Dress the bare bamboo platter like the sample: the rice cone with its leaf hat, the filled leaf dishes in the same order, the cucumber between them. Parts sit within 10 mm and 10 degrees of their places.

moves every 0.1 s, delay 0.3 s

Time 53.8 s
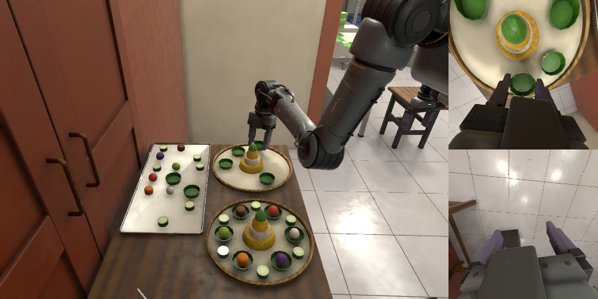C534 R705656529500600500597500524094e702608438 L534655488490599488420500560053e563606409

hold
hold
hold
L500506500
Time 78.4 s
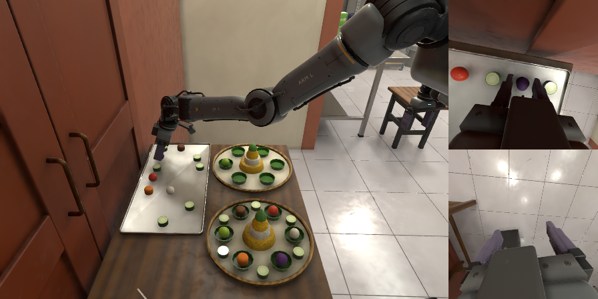C534 R705656529500600500597500524094e702609438 L439659480465594501501500600042e529584428

L500491499
L504485498
L518484493
L534487486
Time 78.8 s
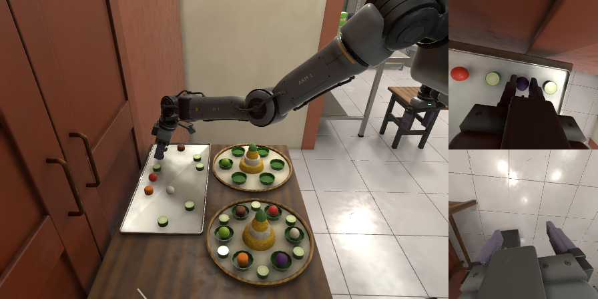C534 R705656529500600500597500524094e702609438 L439659480465594501501500600029e529584428

L544493480
L548496478
L548497478
L548498479
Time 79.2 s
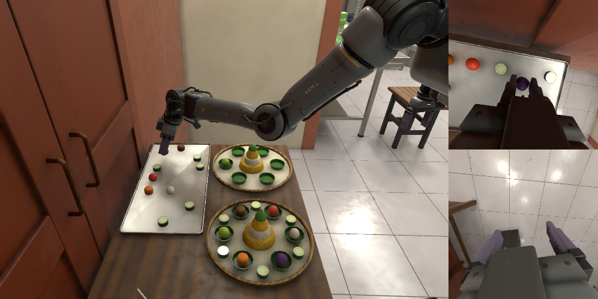C534 R705656529500600500597500524094e702609438 L446652476465594501502499600029e536593419

L548499479
L548499478
L549500478
L549501479
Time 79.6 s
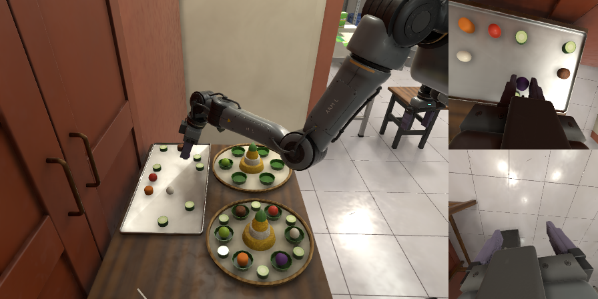C534 R705656529500600500597500524094e702609438 L470650466465594501502499600029e556605400

L549501479
L548501479
L548503479
L548503479
